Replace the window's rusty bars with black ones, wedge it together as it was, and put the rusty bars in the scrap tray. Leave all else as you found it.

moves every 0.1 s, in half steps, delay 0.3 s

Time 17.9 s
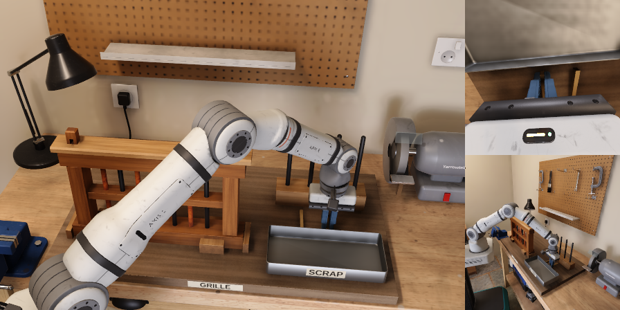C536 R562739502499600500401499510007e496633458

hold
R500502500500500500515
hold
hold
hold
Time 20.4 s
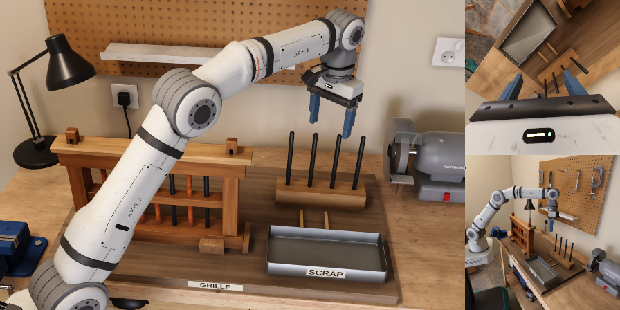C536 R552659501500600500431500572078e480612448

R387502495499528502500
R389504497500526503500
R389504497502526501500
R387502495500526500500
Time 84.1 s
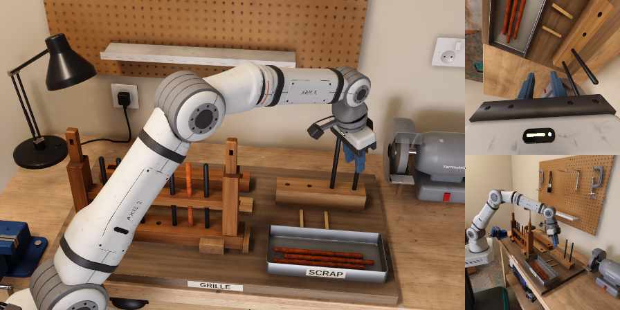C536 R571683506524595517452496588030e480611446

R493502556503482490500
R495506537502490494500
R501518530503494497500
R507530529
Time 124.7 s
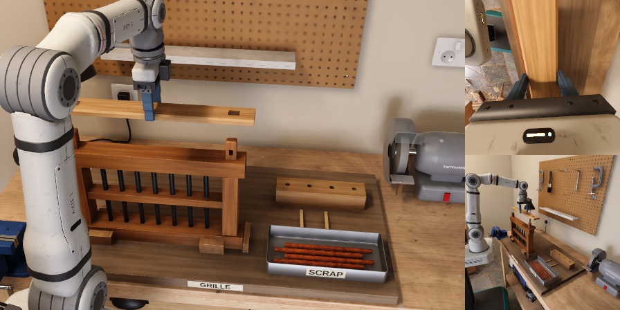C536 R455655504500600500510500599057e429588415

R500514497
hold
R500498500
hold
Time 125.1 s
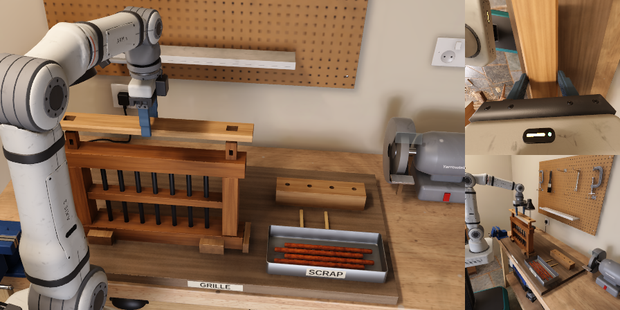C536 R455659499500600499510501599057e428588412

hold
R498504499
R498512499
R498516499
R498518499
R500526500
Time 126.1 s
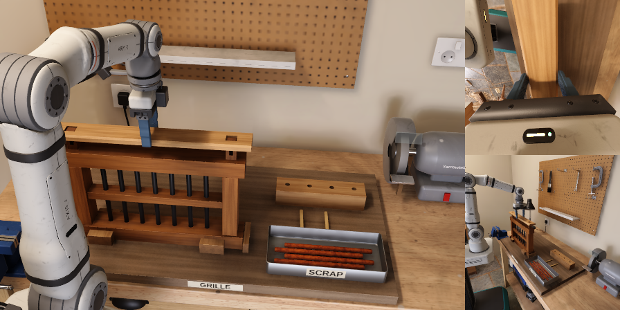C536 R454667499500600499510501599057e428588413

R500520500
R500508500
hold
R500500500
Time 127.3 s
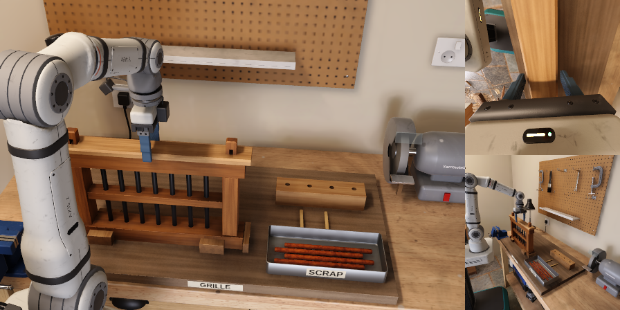C536 R454674499500600499510501599070e429588415

R500486500
R503470500
R508448499
R517434501
R526446500500498500500
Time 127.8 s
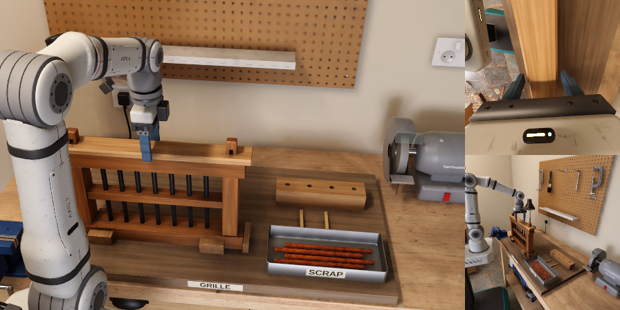C536 R454672499500600499511501599070e428588414

R531468500500496500460
R540484502500488500460
R550490502500482500460
R573496503500478500465
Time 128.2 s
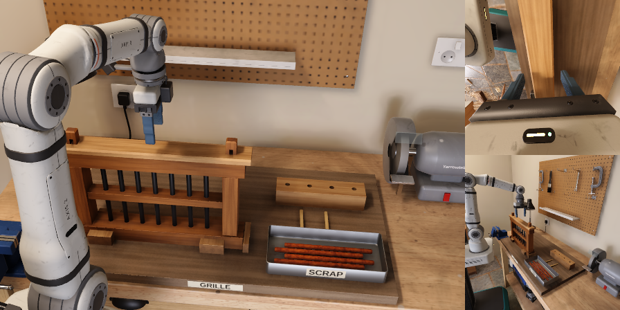C536 R459661499500600499509501600070e428588413

R593496504500474500500
R606496504500472500500
R610496505498472499500
R611496503500472497500
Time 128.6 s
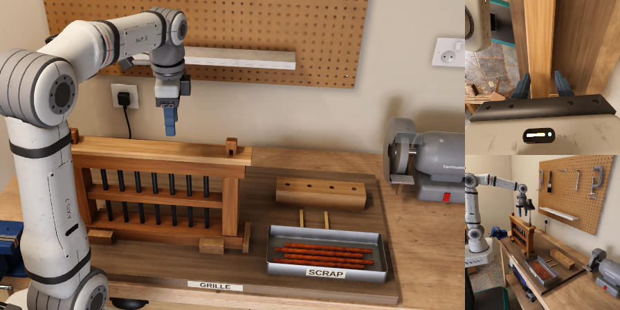C536 R472659499499600500495500600038e432588419

R613496505501472498500
R611496503500472500500
R610498505498472499500
R610498505500472497500
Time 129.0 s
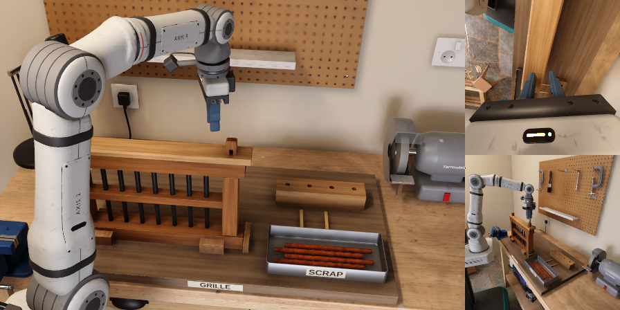C536 R495658500499600499474500597026e442591428

R610496505501472498500
R610496502500470500500
R610500505500470500500
R607510505501468498500
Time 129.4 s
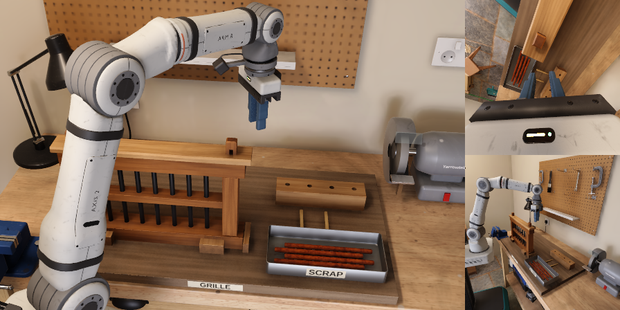C536 R517657501499600499457500590026e452594435

R600520505500466497500
R584530502500468497500
R568542502500470500500
R556564502500468500500
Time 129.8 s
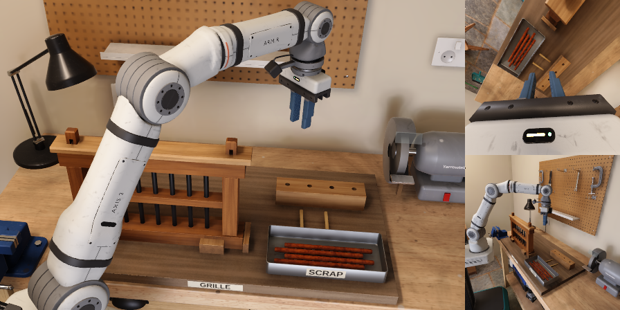C536 R543658501499600500434500576026e473607446

R550584502501468498500
R534598502501468498500
R518606500500470500500
R508608499500472500500
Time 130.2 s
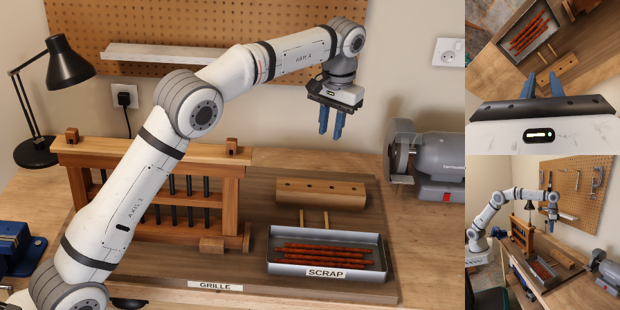C536 R556667502499600499420499560026e481614449

R503608500500472500500
R500610500501472498500
R497606500501472498500
R497598500500474500500
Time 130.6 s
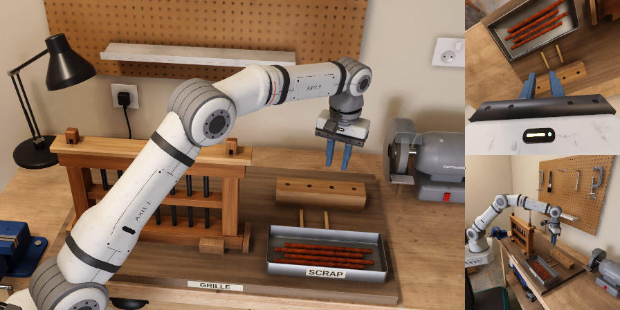C536 R562692502499600500407499538026e487620451

R500586500500478500500
R500562500500482500500
R500540500500488500500
R498542499500494500500
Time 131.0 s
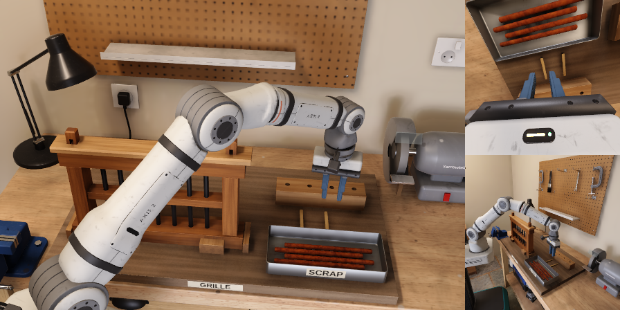C536 R562715502499600500402499518026e491625454

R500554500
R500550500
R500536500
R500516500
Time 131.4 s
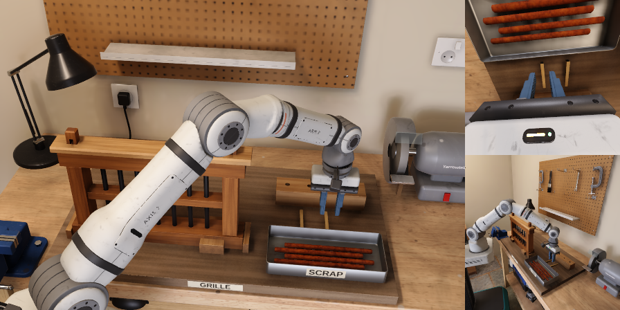C536 R561724502499600500401499511026e492627455

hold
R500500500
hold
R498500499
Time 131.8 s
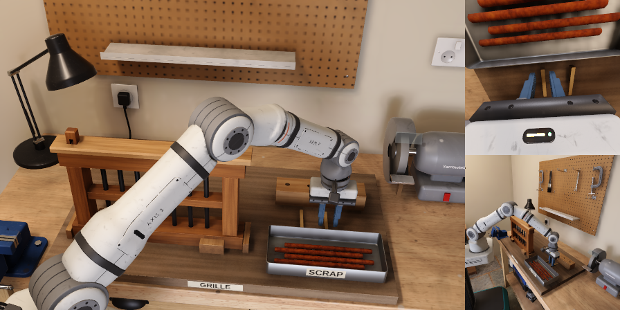C536 R562733502499600500401499511026e494631456

R493500496
R487500494501502498500
R475500492501506498500
R469500490500506500500
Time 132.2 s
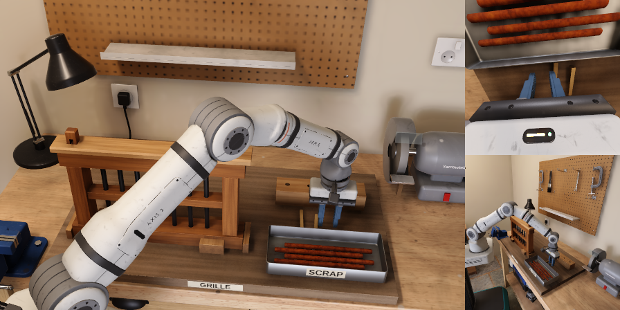C536 R561733502499600500401499511026e494630456

R474498491500506500500
R482500493
R490500497
R496500499
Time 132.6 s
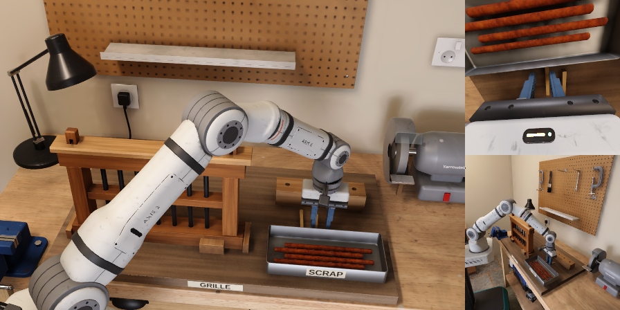C536 R555733500500600500401500515026e491626455

hold
hold
R500512500
R500524500
R502528501
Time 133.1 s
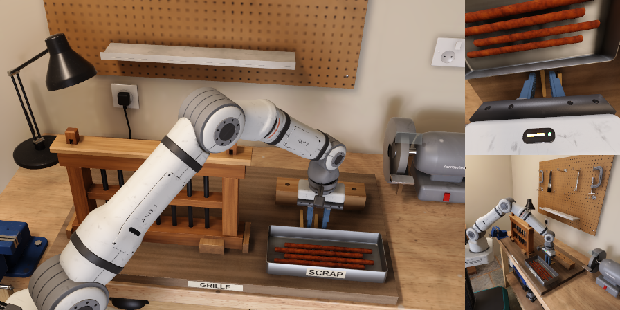C536 R554733500500600500401500515026e490625455

R502524501
R500514500
hold
hold
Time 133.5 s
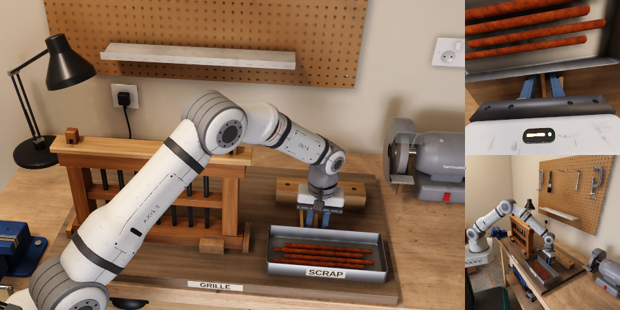C536 R554738500499600500401499515026e492627456

R500500500498500499474
hold
hold
hold
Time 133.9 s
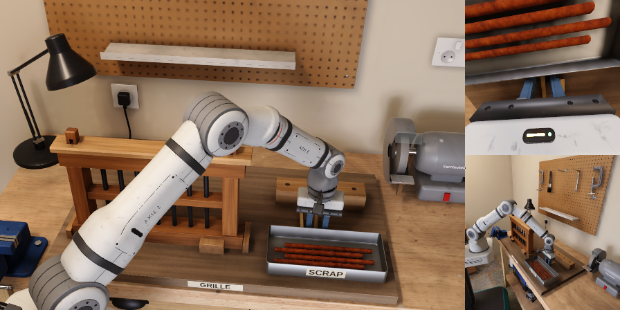C536 R554739500500600500401500515026e492628456

hold
hold
R500498500
R500486500
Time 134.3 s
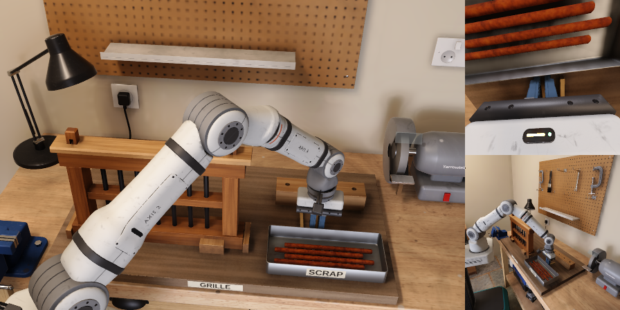C536 R554739500500600499401500515007e492628456

R500470500
R498444499
R501420498
R501404498502498501500
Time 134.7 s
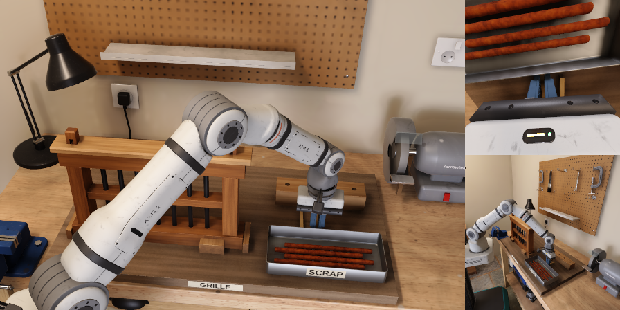C536 R554736500500600499401500515007e491626456

R498398499502496501500
R498394499500496500500
R497394497499496502500
R488396490499496502500
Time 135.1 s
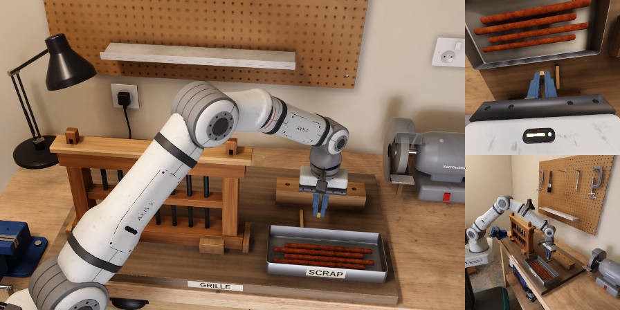C536 R554719500500600500401500514007e487621453

R478400482
R463408469500498500500
R451420459
R438434449
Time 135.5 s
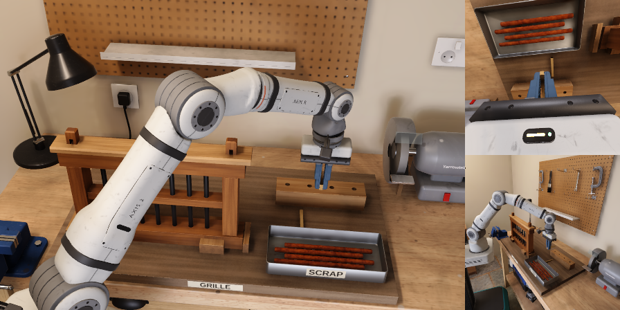C536 R552694498500600500401500511007e479611447

R431448443
R424458438
R423464436
R423466436
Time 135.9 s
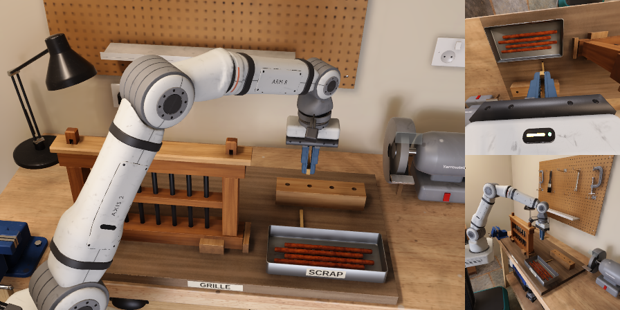C536 R539679487500600500401500511007e465599436

R422468438
R417470440
R415472446
R412484469
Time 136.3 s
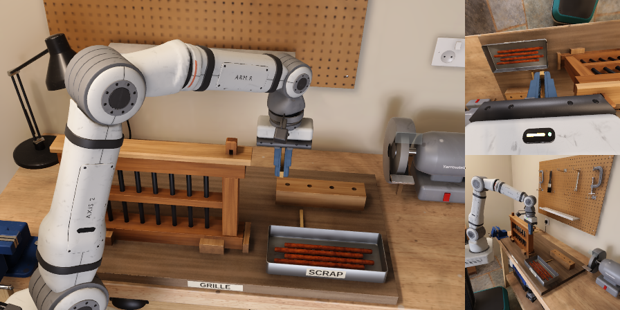C536 R522672474500600500401500511007e448591423

R413498493
R433508512
R455508523
R480506528
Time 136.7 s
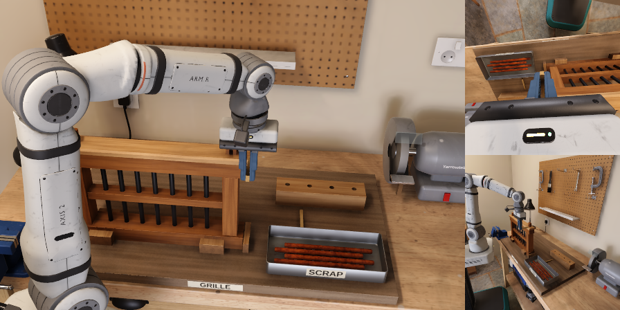C536 R503669467500600500401500511007e431588413

R496504527
R500502518
hold
hold
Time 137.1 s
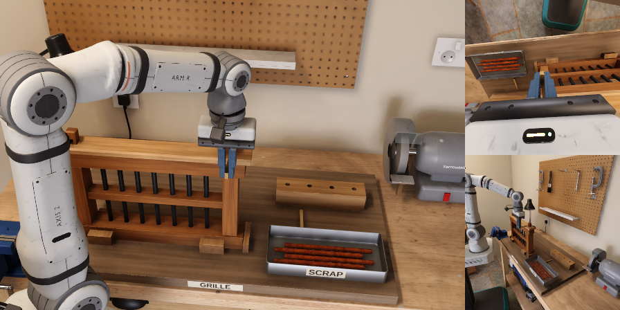C536 R497670471500600500401500511007e430588412

hold
R502502504
R502504510
R501502514
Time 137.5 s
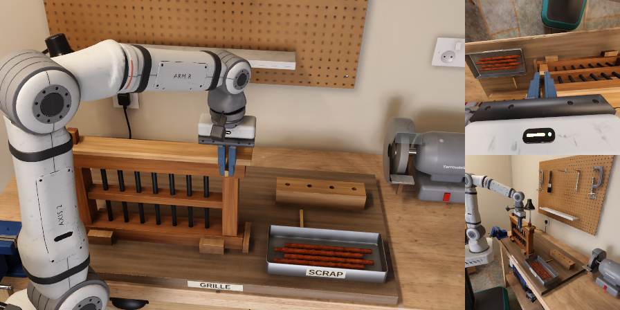C536 R497670473500600500401500511007e431588413

R501500514
hold
hold
hold
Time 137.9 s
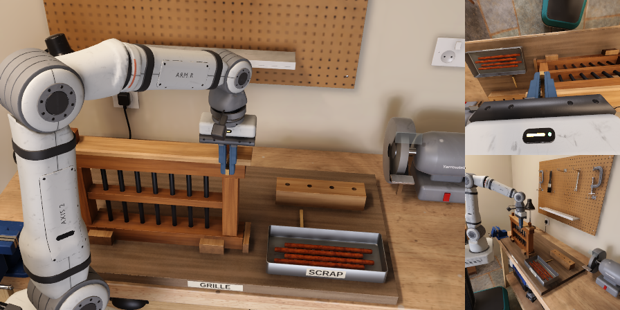C536 R497670475500600500401500511007e433588414

R500500513
R503500528
R504502545
R505502551
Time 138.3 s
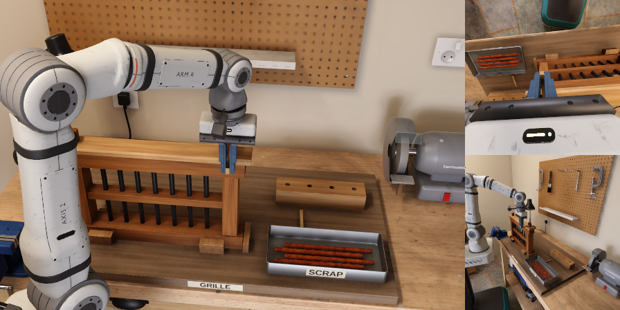C536 R497670476500600500401500511007e433588414

R504500542
R502500525
R500500510
hold
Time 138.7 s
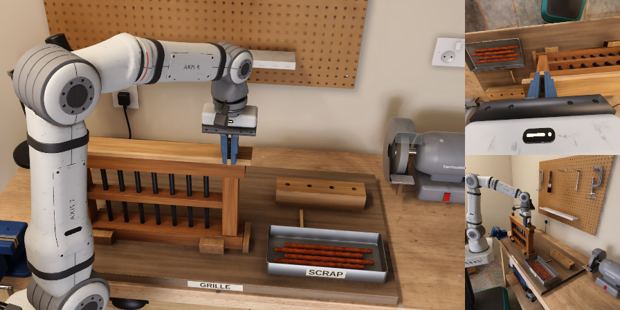C536 R499671486500600499401500511007e438589421

hold
R499498502500498500513
hold
hold
hold
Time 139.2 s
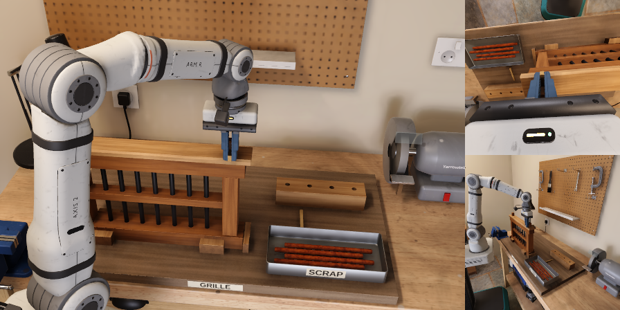C536 R499671487500600500401500511007e438589422

R501500498
hold
R500492500
R500478497
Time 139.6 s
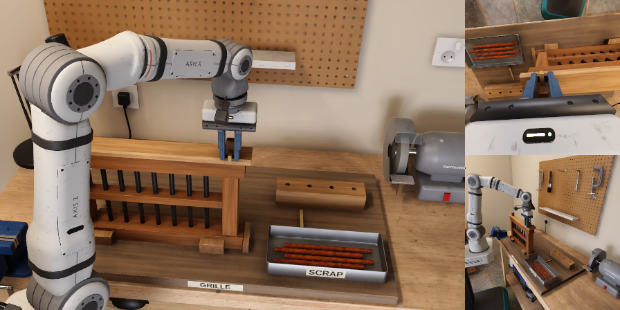C536 R498671488500600500400500510020e438589422

R500466497
R500458497
R509454502
R525454510
